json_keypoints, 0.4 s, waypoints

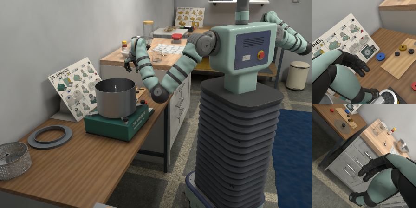R 301 -377 1077, 0 -1 -100, 72 69 0, 33, tips 12 16 105, 21 62 105, 5 62 105. L 365 452 1011, 12 -27 -96, -86 -51 4, 35, tips 13 -15 105, 20 -63 105, 6 -63 105. Base. Camera -991 1013 1501, 80 -42 -43, -47 -88 -1
{"right": {"points": [301.0, -376.8, 1196.5, 281.8, -395.9, 1076.6, 320.4, -359.1, 1076.5], "thumb": [12.4, 16.1, 104.5], "index": [20.5, 62.3, 105.2], "middle": [4.9, 61.7, 105.3]}, "left": {"points": [351.6, 484.4, 1125.6, 341.6, 437.9, 1012.0, 389.3, 466.1, 1009.8], "thumb": [12.9, -15.3, 104.5], "index": [20.4, -63.3, 105.2], "middle": [5.7, -63.2, 105.2]}, "base": [0.0, 0.0, 0.000]}

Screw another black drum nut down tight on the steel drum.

{"right": {"points": [301.6, -377.0, 1196.2, 282.4, -395.9, 1076.3, 320.9, -359.1, 1076.1], "thumb": [12.3, 16.2, 104.5], "middle": [4.9, 61.6, 105.4]}, "left": {"points": [487.9, 451.7, 1084.1, 483.3, 404.5, 970.5, 528.0, 437.5, 968.5], "thumb": [13.0, -15.1, 104.5], "index": [20.4, -63.4, 105.1]}}
